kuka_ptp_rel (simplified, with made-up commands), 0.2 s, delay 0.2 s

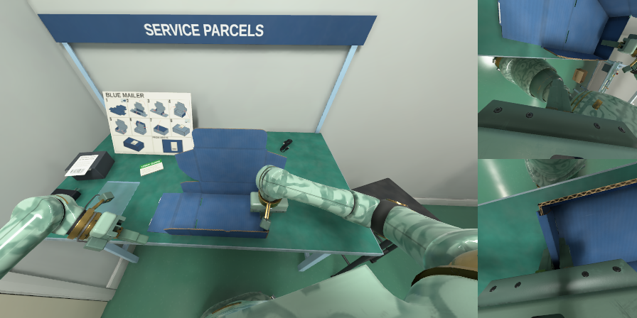R joints 35 38 -55 119 90 -127 123, 354 -176 34, 0 -1 -100, 30 95 -1, 9. L joints 25 54 -32 111 127 -98 46, 352 201 106, -22 -66 -72, -21 -69 70, 0. Torso joints 349. Base. Head -15 46. Camera 140 -21 586, 67 -18 -72, -26 -96 0

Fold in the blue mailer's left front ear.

R: PTP_REL {A1 0.00, A2 0.03, A3 -0.05, A4 0.13, A5 0.01, A6 -0.06, A7 0.14}
R: GRIP(0.3)
L: PTP_REL {A1 1.13, A2 -4.71, A3 -2.23, A4 -3.93, A5 -3.12, A6 0.15, A7 -1.29}
